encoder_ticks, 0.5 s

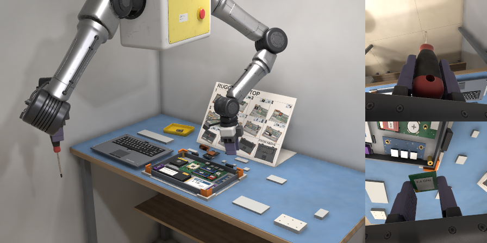R joints -54 34 -48 109 -19 -60 55, -165 -188 123, -16 -4 -99, 18 -98 1, 34. L joints 1 46 -38 122 35 -91 106, 301 260 245, 0 0 -100, 84 -54 0, 31. Torso joints 655. Base. Camera -839 1282 829, 49 -80 -34, -86 -52 -1
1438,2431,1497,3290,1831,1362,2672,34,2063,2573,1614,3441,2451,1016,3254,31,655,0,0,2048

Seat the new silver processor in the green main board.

1425,2343,1697,3356,1999,1368,2911,32,2063,2574,1614,3441,2451,1016,3254,22,655,0,0,2048
